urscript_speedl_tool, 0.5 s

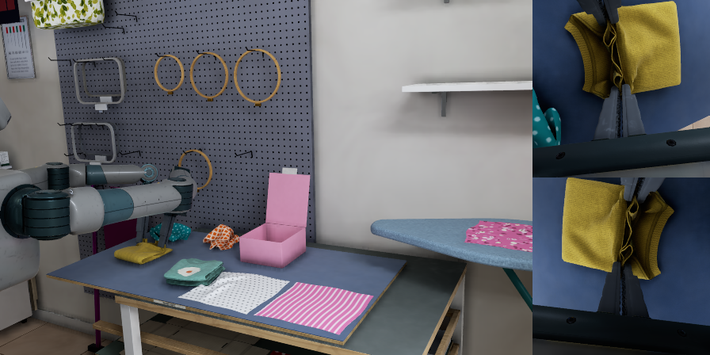R -409 606 1853, -27 92 -26, 47 37 80, 4. L -504 606 1912, -11 92 -37, -51 -37 -78, 4. Base. Camera 657, -1 20 98, 100 4 0

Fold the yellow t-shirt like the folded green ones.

speedl(in_tool([0.000, 0.007, 0.009, 0.00, 0.00, 0.00]), a=5) # right
rq_move(243) # right
speedl(in_tool([-0.001, -0.007, 0.008, 0.00, 0.00, 0.00]), a=5) # left
rq_move(242) # left
set_base([0.000, 0.000, 0.000])
